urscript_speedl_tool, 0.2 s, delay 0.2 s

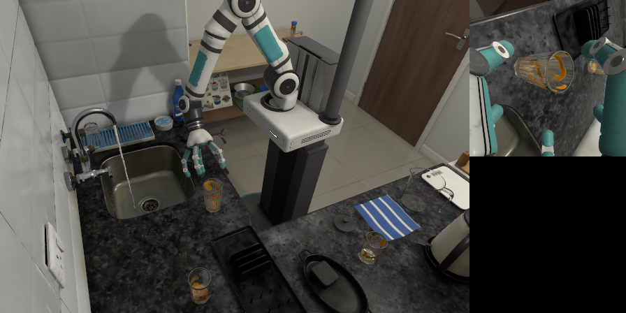R -67 812 857, 29 71 -64, -78 -21 -58, 130, tips 0 -73 147, 69 -22 147, 43 59 147, -43 59 147, -69 -22 147. Base. Camera 1804, 3 66 75, 100 -5 0

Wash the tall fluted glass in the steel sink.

speedl(in_tool([0.007, -0.004, 0.060, 0.00, 0.00, 0.00]), a=5)
rq_move(45)
set_thumb([0.000, 0.000, 0.000])
set_index([0.000, 0.000, 0.000])
set_middle([0.000, 0.000, 0.000])
set_ring([0.000, 0.000, 0.000])
set_little([0.000, 0.000, 0.000])
set_base([0.000, 0.000, 0.00])
